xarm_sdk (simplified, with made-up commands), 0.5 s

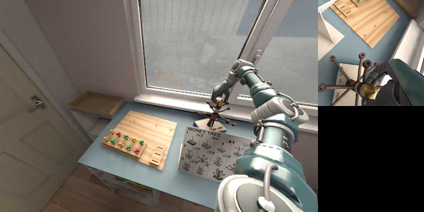R 398 -671 1189, -25 -25 -94, 63 69 -35, 26, tips 15 27 124, 23 66 125, 6 69 125, -10 40 64, -21 39 58. Base. Head -30 40. Camera 127 -50 1615, 66 -38 -64, -50 -87 0
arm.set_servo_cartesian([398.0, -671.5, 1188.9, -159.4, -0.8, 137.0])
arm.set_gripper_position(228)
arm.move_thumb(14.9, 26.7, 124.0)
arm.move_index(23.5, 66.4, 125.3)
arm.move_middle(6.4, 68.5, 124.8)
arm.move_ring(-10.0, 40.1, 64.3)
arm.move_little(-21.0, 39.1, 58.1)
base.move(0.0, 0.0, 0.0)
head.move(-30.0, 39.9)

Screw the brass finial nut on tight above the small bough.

arm.set_servo_cartesian([399.3, -671.7, 1188.7, -159.5, 0.3, 69.0])
arm.set_gripper_position(82)
arm.move_thumb(17.8, 48.2, 116.8)
arm.move_index(22.4, 55.8, 121.6)
arm.move_middle(5.4, 57.6, 120.6)
arm.move_ring(-9.9, 40.0, 58.8)
arm.move_little(-20.8, 40.1, 54.0)
